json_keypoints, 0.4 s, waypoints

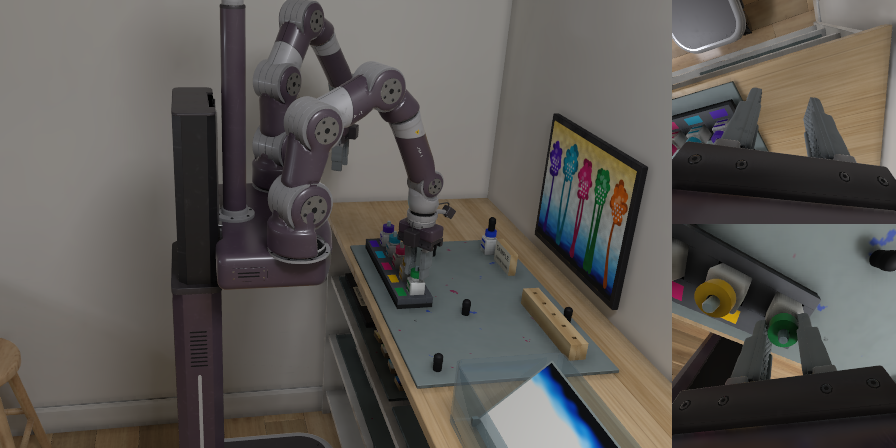R 361 -64 91, 0 0 -100, 62 -78 0, 30. L 256 387 204, 0 0 -100, 45 89 0, 46. Base. Camera -152 -1610 898, 18 90 -40, 98 -18 4
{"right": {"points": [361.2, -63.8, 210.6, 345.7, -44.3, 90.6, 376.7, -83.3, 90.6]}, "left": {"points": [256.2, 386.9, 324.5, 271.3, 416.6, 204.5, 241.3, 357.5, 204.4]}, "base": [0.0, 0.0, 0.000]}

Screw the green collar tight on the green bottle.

{"right": {"points": [360.9, -63.3, 209.9, 342.0, -39.4, 89.9, 379.9, -87.1, 89.9]}, "left": {"points": [256.2, 386.9, 324.4, 271.3, 416.6, 204.4, 241.3, 357.5, 204.3]}}
